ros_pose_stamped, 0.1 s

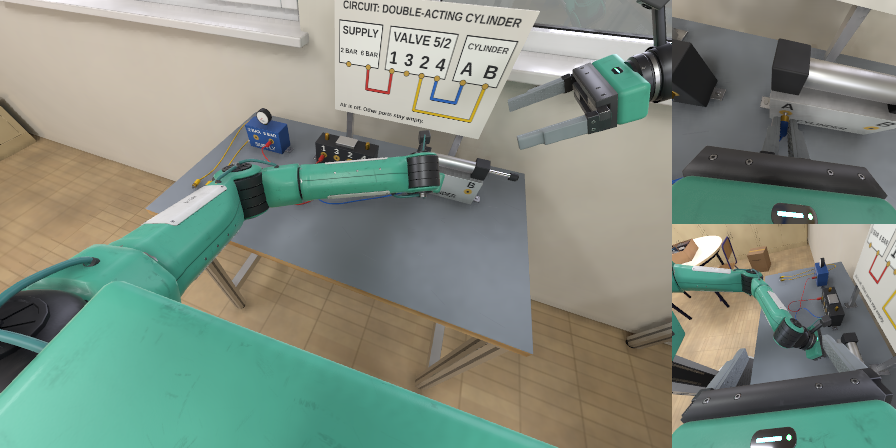R 589 -127 343, -5 82 -56, 100 4 -4, 110. L 728 -11 55, 70 -3 -72, -4 -100 0, 12. Base. Camera 126 24 570, 58 20 -79, 33 -95 0
right_pose: {position: {x: 0.5889, y: -0.1272, z: 0.3435}, orientation: {x: -0.619, y: -0.632, z: -0.312, w: 0.347}}
right_gripper: {position: 0.1100}
left_pose: {position: {x: 0.7284, y: -0.0107, z: 0.0546}, orientation: {x: 0.927, y: -0.020, z: 0.376, w: 0.006}}
left_gripper: {position: 0.0118}
base: {forward: 0.0000, left: 0.0000, turn_left: 0.000}

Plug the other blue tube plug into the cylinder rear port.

right_pose: {position: {x: 0.5896, y: -0.1273, z: 0.3431}, orientation: {x: -0.619, y: -0.632, z: -0.311, w: 0.348}}
left_pose: {position: {x: 0.7385, y: -0.0111, z: 0.0538}, orientation: {x: 0.926, y: -0.020, z: 0.377, w: 0.007}}
left_gripper: {position: 0.0000}
base: {forward: -0.0003, left: 0.0000, turn_left: 0.000}
